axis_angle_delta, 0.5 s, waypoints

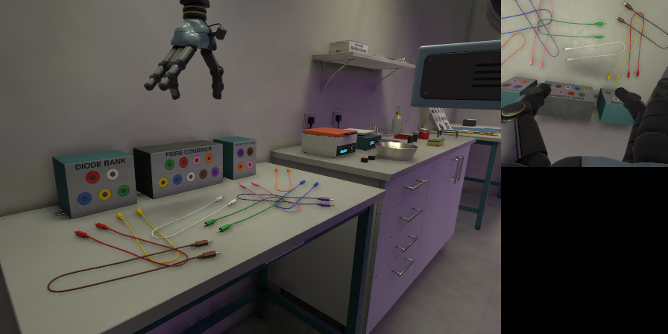R 720 155 334, 0 0 -100, 0 100 0, 119, tips 0 -75 176, 30 124 158, 0 68 178, -30 124 158. Camera 68 702 330, 62 -74 -24, -76 -65 2

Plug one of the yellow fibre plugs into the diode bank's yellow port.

position: 1.6 3.3 -5.7; rotation: 0.11 -0.93 -0.35 3.9; gripper: 8.6; thumb: 0.0 1.5 0.0; index: 0.0 0.1 -0.1; middle: 0.0 -2.2 -0.1; ring: 0.0 0.1 -0.1
